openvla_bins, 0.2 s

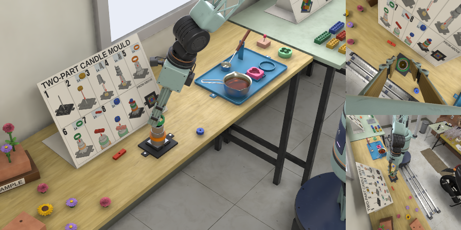R -55 -4 1767, -32 69 65, 23 -61 76, 49. Camera 1253, 0 -78 -63

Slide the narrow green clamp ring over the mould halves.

128 131 131 128 129 129 58
